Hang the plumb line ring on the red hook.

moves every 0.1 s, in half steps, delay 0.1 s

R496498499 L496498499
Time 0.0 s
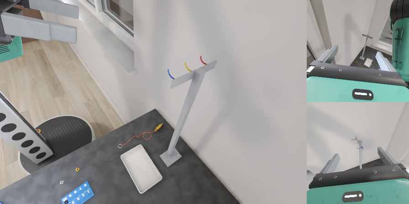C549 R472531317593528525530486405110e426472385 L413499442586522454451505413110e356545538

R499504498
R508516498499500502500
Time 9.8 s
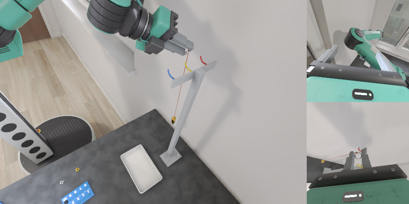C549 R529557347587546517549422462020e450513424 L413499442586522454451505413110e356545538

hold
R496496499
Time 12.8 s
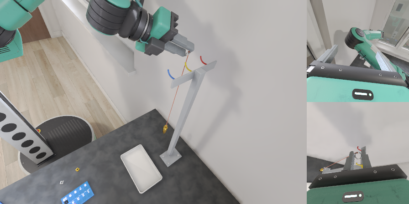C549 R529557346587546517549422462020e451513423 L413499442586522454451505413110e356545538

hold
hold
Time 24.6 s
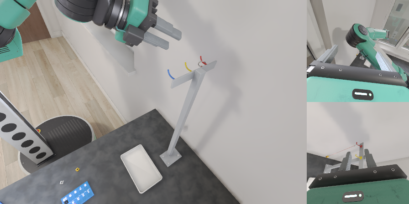C549 R517550344588545517548421461037e447507423 L413499442586522454451505413110e356545538

hold
R496496499
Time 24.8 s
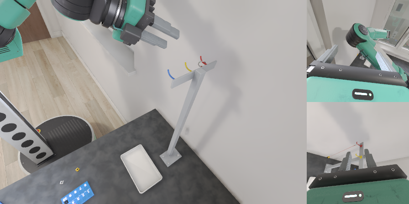C549 R516549344588545517548421461037e446507423 L413499442586522454451505413110e356545538

hold
hold
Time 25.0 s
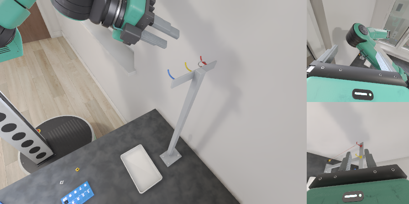C549 R516549344588545517548421461037e446506423 L413499442586522454451505413110e356545538

hold
hold
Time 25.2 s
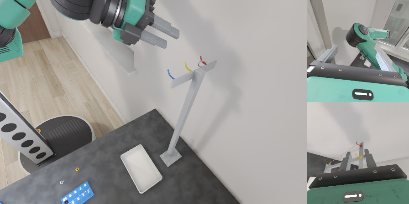C549 R516549344588545517548421461037e446506423 L413499442586522454451505413110e356545538

hold
hold
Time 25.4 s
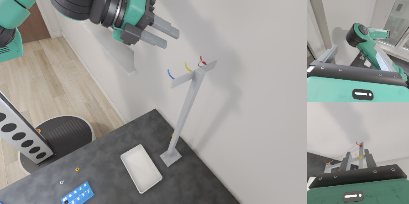C549 R516549344588545517548421461037e446506423 L413499442586522454451505413110e356545538

hold
hold
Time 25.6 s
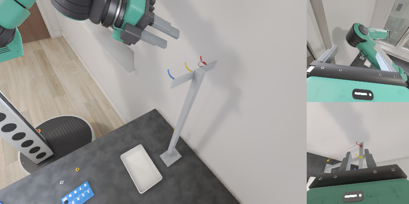C549 R516549344588545517548421461037e446506423 L413499442586522454451505413110e356545538

hold
hold
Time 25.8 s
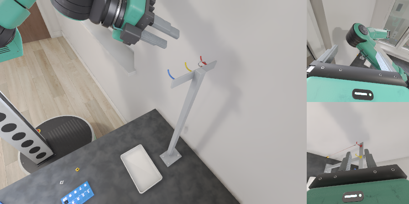C549 R516549344588545517548421461037e446506423 L413499442586522454451505413110e356545538

hold
hold
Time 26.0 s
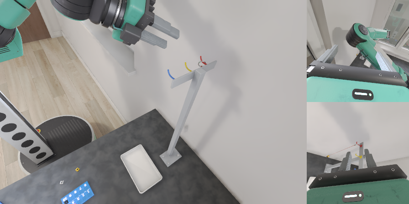C549 R516549344588545517548421461037e446506423 L413499442586522454451505413110e356545538

hold
hold
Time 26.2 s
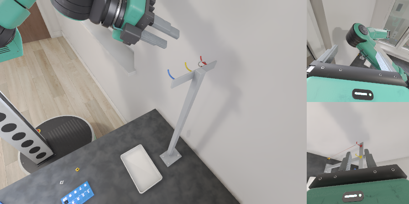C549 R516549344588545517548421461037e446506423 L413499442586522454451505413110e356545538

hold
hold
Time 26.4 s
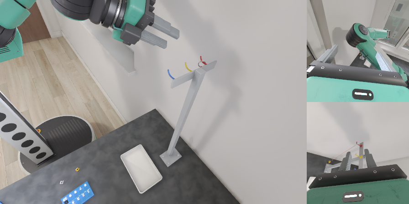C549 R516549344588545517548421461037e446506423 L413499442586522454451505413110e356545538

hold
hold
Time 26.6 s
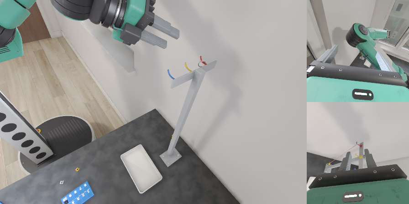C549 R516549344588545517548421461037e446506423 L413499442586522454451505413110e356545538

hold
hold
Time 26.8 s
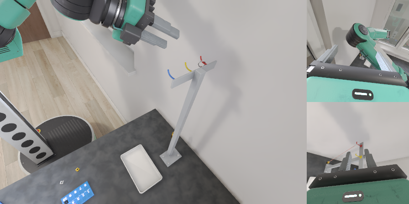C549 R516549344588545517548421461037e446506423 L413499442586522454451505413110e356545538

hold
hold
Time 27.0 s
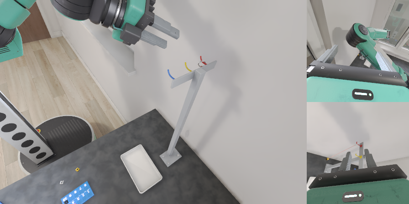C549 R516549344588545517548421461037e446506423 L413499442586522454451505413110e356545538

hold
hold
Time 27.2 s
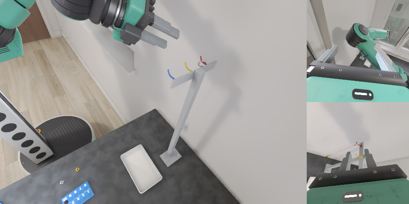C549 R516549344588545517548421461037e446506423 L413499442586522454451505413110e356545538

hold
hold
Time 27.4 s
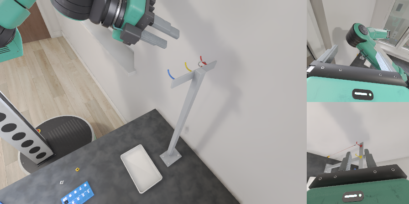C549 R516549344588545517548421461037e446506423 L413499442586522454451505413110e356545538

hold
hold
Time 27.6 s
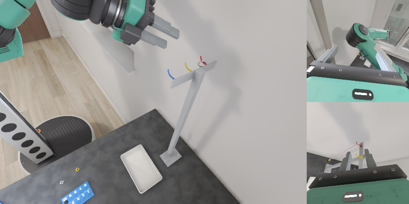C549 R516549344588545517548421461037e446506423 L413499442586522454451505413110e356545538

hold
hold
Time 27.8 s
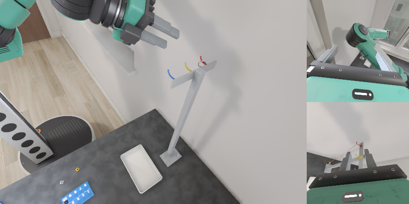C549 R516549344588545517548421461037e446506423 L413499442586522454451505413110e356545538

hold
hold
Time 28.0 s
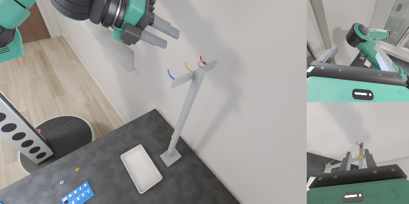C549 R516549344588545517548421461037e446506423 L413499442586522454451505413110e356545538

hold
hold
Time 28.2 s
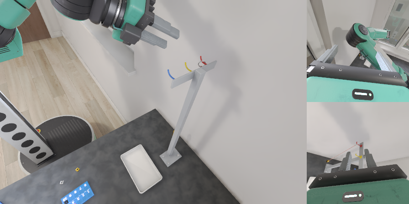C549 R516549344588545517548421461037e446506423 L413499442586522454451505413110e356545538

hold
hold
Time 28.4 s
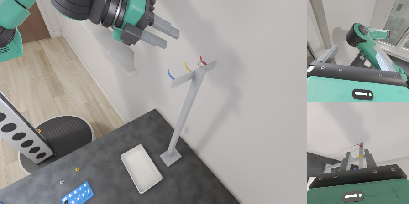C549 R516549344588545517548421461037e446506423 L413499442586522454451505413110e356545538

hold
hold
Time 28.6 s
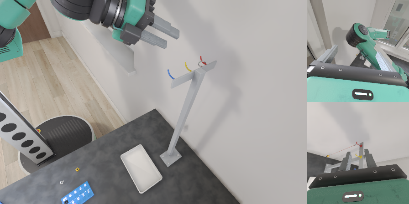C549 R516549344588545517548421461037e446506423 L413499442586522454451505413110e356545538

hold
hold
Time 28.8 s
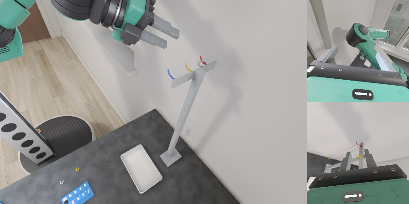C549 R516549344588545517548421461037e446506423 L413499442586522454451505413110e356545538

hold
hold
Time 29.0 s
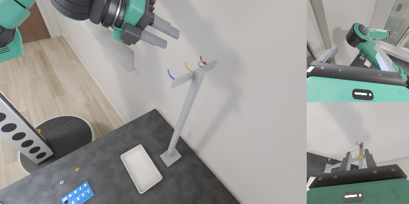C549 R516549344588545517548421461037e446506423 L413499442586522454451505413110e356545538

done
